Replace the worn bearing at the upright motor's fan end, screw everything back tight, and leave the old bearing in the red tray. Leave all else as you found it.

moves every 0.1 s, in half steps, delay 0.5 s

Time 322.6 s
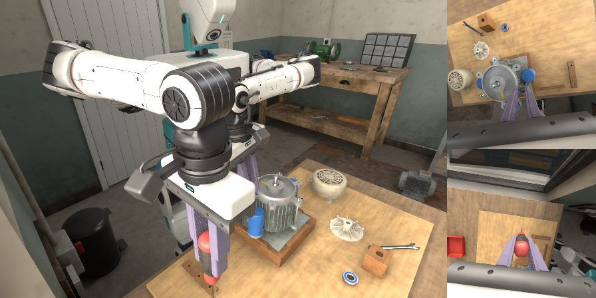C529 R495587319500600500429500571028e436522365 L518606384520598507416521450018e557540433

hold
hold
hold
hold
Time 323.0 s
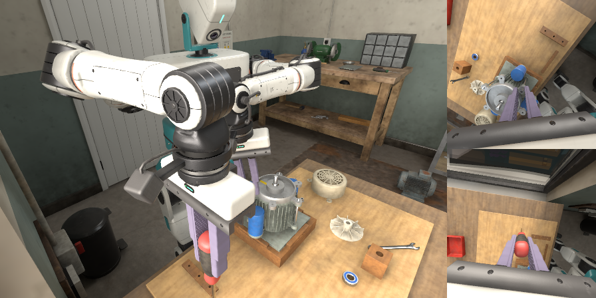C529 R495587319500600500429500571028e436522365 L518606384519598507405516528018e557542433

L502500501495476497500
L502500501487434494500e499490502
L502500501481404492500
L502500501480394491500
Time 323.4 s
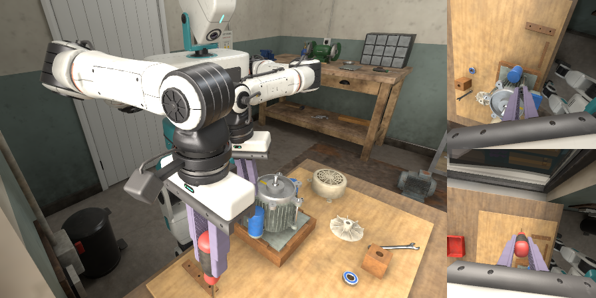C529 R495587319500600500429500571028e436522365 L517606384519598507408515537010e557542433

L502500501480394491500e497494500
L502500501480394491500
L502500501480394491500
L502502501480394491500e497490500
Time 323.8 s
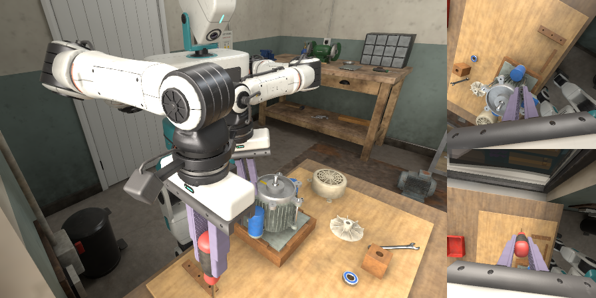C529 R495587319500600500429500571028e436522365 L518606384519598507402519493011e557541433

L502502501480394491500
L502502501480394491500
L502502501480394491500e497494500
L502502501480394491500
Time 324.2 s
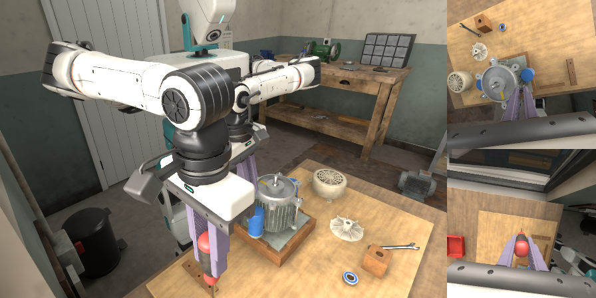C529 R495587319500600500429500571028e436522366 L517605384519598507440517422011e557540434

L502500501479394492500e497488500
L502500501480394493500
L502500501480394493500
L502500501480394491500e494488501
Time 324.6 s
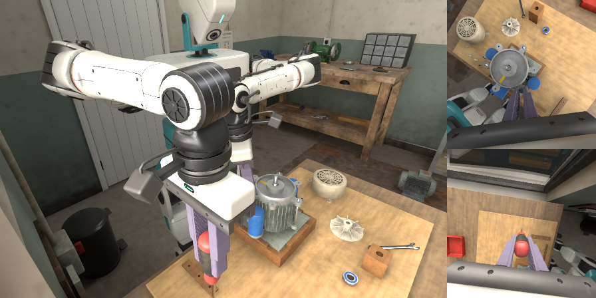C529 R495587319500600500429500571028e436522365 L517606384519598507517503401010e557538434

L502500501480394491500
L502502501480394491500
L502502501479394492500e496486502
L502502501479394492500
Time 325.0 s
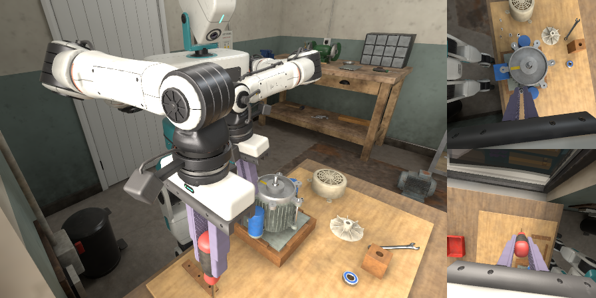C529 R495587318500600500429500571028e436522365 L517606384519598507583488445010e557536434

L502502501480394491500
L502502501480394491500e492486501
L502502501479394492500
L502502501479394492500
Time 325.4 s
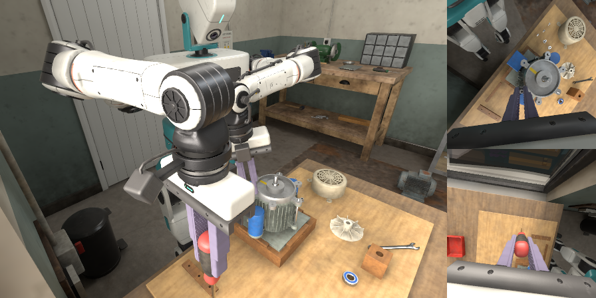C529 R495587319500600500429500571028e436522365 L518605384519598507595480524011e556533435

L502502501481394492500e490482503
L502502501481394492500
L502502501485418494500
L502502501492462497500
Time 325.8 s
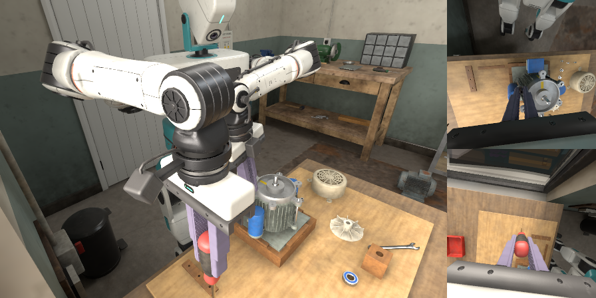C529 R495587319500600500429500571028e436522365 L517605384519598506546485588010e555531435

hold
hold
L502502501501500498508
hold
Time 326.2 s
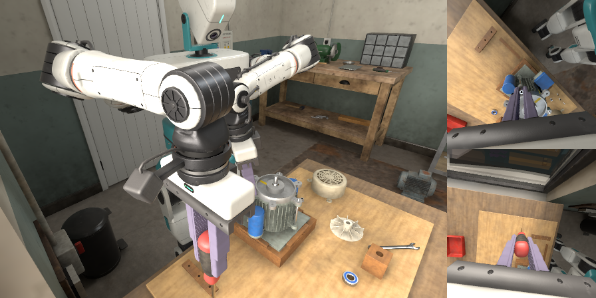C529 R495587319500600500429500571028e436522365 L518605384519598507474498596010e554528436

hold
L502502501500502500500
L498500499502510501500
L498498499508548506500
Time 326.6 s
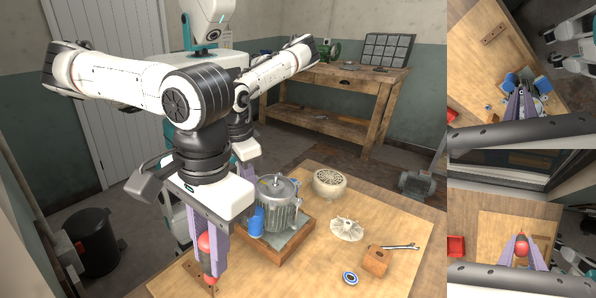C529 R495587319500600500429500571028e436522365 L518606384519598507469499595010e554528436

L500498500515590510500
L500500500516608511500e518512503
L499500502516610511500
L500498500516612511500
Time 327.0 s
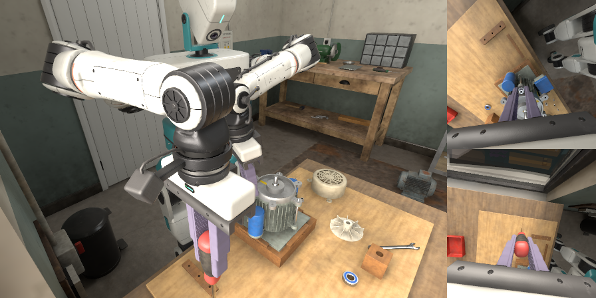C529 R495587319500600500429500571028e436522365 L518606384519598507472499596018e554528436

L500500500516612511500e513512502
L500500500515612510500
L500498500513612509500
L500500500510612510500
